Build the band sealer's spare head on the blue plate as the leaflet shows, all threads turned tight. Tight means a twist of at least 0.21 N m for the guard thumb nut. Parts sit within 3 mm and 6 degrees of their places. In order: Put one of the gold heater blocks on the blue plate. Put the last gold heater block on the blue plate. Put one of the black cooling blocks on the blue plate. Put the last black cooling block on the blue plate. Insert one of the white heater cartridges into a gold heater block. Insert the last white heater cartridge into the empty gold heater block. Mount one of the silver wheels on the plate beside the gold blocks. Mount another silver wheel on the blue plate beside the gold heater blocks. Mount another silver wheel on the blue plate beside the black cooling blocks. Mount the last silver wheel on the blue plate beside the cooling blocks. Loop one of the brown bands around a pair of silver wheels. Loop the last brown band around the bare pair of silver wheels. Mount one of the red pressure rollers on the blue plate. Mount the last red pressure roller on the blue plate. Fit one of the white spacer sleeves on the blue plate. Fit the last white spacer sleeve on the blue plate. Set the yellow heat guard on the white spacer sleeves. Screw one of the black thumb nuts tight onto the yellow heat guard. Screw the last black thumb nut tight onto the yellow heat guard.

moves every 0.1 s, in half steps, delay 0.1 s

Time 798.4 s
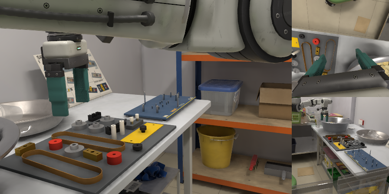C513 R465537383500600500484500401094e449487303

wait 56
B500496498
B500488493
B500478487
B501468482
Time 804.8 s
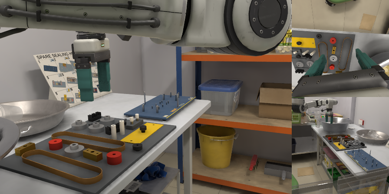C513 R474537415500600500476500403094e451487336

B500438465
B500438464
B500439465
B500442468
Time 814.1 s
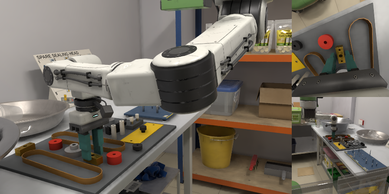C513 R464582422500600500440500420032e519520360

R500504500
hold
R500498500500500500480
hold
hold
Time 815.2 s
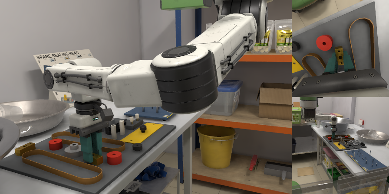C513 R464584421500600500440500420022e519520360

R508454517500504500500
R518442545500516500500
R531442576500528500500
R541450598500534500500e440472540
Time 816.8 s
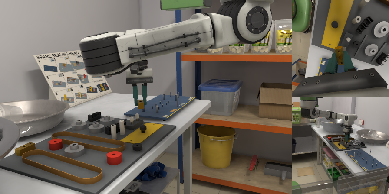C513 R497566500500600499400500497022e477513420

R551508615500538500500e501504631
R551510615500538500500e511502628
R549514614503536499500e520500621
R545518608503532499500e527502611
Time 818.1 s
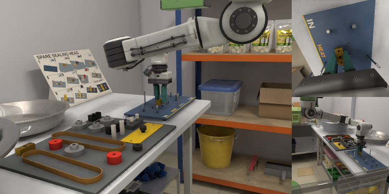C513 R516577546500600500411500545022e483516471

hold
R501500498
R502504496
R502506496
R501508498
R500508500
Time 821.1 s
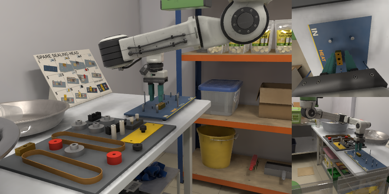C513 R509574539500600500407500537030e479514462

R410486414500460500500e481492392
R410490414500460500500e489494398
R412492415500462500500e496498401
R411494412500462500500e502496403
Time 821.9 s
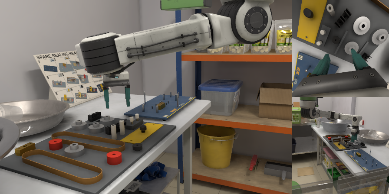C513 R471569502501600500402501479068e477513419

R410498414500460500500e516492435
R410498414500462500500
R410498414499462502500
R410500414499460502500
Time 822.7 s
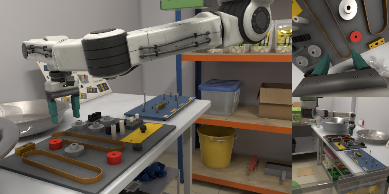C513 R432569463501600500432501427068e483511398

R417506419500464500500
R425506427500468500500
R444514448499480502500
R466518468
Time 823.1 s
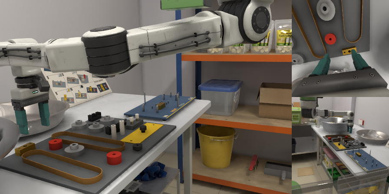C513 R414570445501600501454501411068e482510399

R486512487
hold
hold
hold
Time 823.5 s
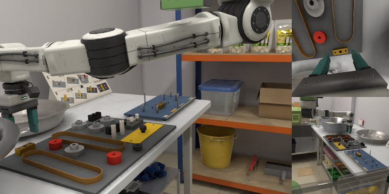C513 R410573441500600500457500410068e482511401

hold
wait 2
R497514501
R497528503
R498536504
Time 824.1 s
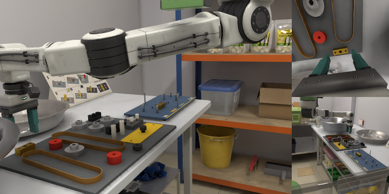C513 R410574441500600500456500410068e482511401

R499536502
R500534500
R500526500
R500514500
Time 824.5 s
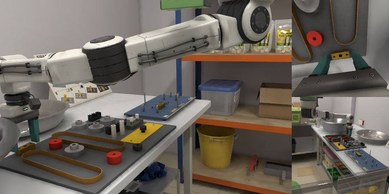C513 R409582442500600500457500410068e482516403

hold
hold
R500500500500498500477
hold
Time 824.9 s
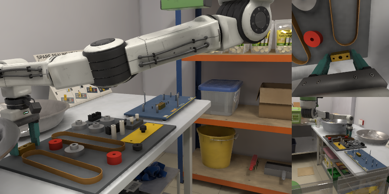C513 R409584442500600500457500410068e482517403

R502498501500500500500
hold
R500498500
hold
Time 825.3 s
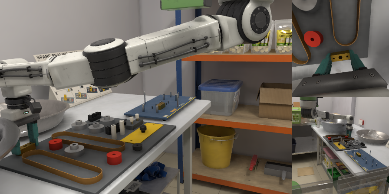C513 R409584442500600500457500410056e482517403

hold
hold
R508480508e499484493
R518462519
R540458543
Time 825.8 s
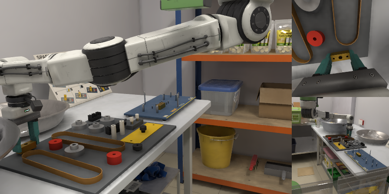C513 R410581443500600500457500410056e482515403

R561462567
R577468580
R583474585e497496503
R584482590e495496511
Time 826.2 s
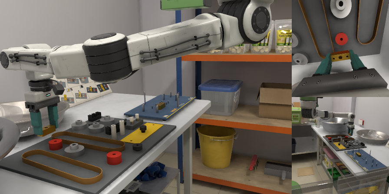C513 R424574457499600500457500410056e483514400

R584484590e491498520
R586486590e489504530
R586486590e486502538
R586486590501502498500e485502546
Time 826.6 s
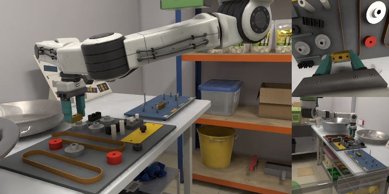C513 R442571477500600500457500410056e481513403

R586488589e484502552
R584490590e485504561
R584492590e486506570
R584492590e488506575
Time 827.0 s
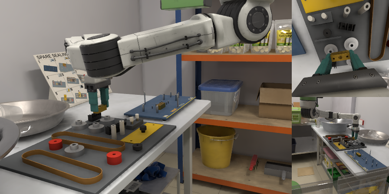C513 R460568497500600500456500410056e478514415

R586492589e490502580
R584494588e493498588
R584496590e498500592
R584500590e503504595
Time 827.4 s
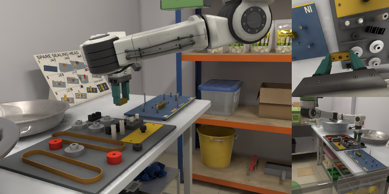C513 R478567516500600500456500410056e476514432

R584502590e510506600
R584504588500502500500e516506600
R584508588e523506601
R579518581e527512590
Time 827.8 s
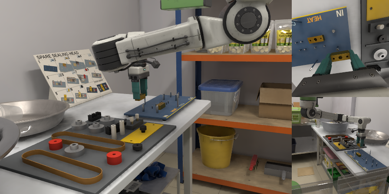C513 R497568536500600499456500410056e477515454

R568526570e529512580
R543534547
R519536521
R505522504
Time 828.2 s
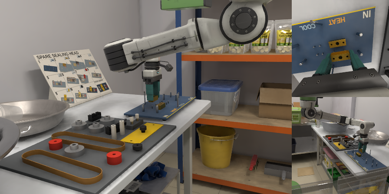C513 R508575549500600499456499410056e483518471

R500506500
hold
hold
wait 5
R500502500
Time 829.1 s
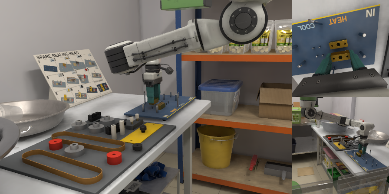C513 R509577549500600500456500410056e484520471

R500504500
R503506499
R503508499
R500510500
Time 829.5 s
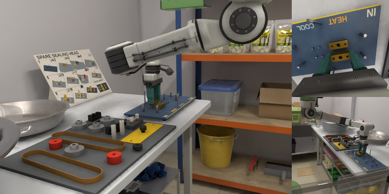C513 R509578549500600500456500410056e484520471

R500510500
R500508500
R500508500
R500510500
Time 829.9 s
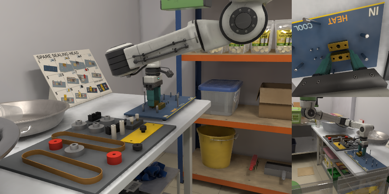C513 R509581549500600500455500410056e484522471

R500510500
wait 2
R500502500500500500510
R500502500500500500509
hold
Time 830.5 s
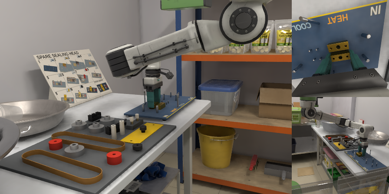C513 R509582549500600500455500410056e485523471

hold
hold
hold
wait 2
R501478498
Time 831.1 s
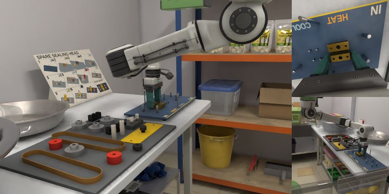C513 R509582550500600500455500410065e485523471

R495460496
R473450486e484468482
R448452474500502500500e478468465
R423460461e475476446
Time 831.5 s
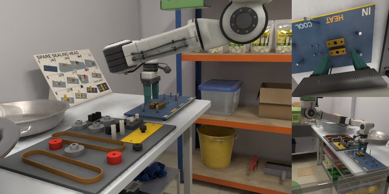C513 R505574547500600500455500411065e483519469

R409474453500502500503e476482438
R403484448e479484437
R401488447e483486438
R400492449e487492443
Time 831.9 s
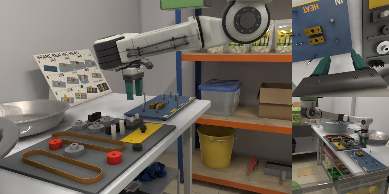C513 R485569537500600500454500411068e478515456

R400492449e490488448
R400496449
R402498450500502500500
R409502453
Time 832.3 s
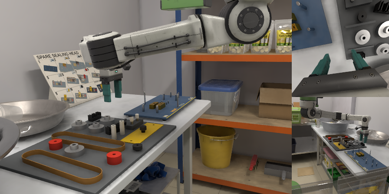C513 R463568525500600500454500411068e476512445

R420506458
R445514470
R468518482
R486514492
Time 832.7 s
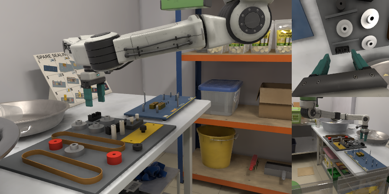C513 R449570517501600500453501412068e475513439

hold
hold
hold
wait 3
R499514502500504500500e500498500
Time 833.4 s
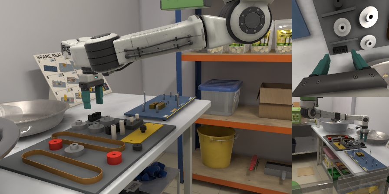C513 R448571517500600500453500412068e475514439

R499532502500506500500
R502542501500504500500
R502542501500502500500
R500536500
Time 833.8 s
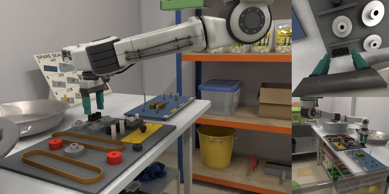C513 R448578517500600500451500413068e476516440

R500530500
R500518500
hold
hold
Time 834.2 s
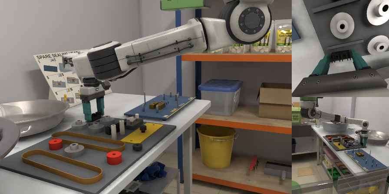C513 R447584517500600500450500413068e477519440

R500500500500500500478
hold
hold
hold
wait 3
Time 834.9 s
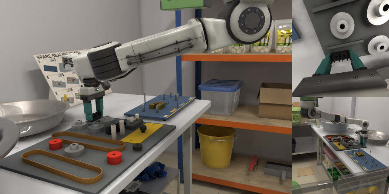C513 R447584517500600500450500413056e477519440

hold
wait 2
R506478502
R515458511
R542450529
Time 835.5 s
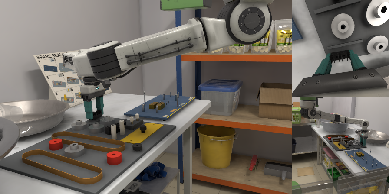C513 R448581517500600500451500413055e477519440

R569452547500498500500e497476527
R585458560e500480541
R592466565500498500500e503486554
R594472566500498500500e506490557
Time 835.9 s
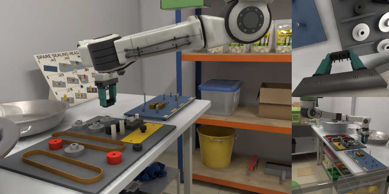C513 R463572528500600500451500413055e476514445

R596472567500498500500e510490563
R597478567e515496567
R597482567500498500500e519494573
R597488567500496500500e523498573
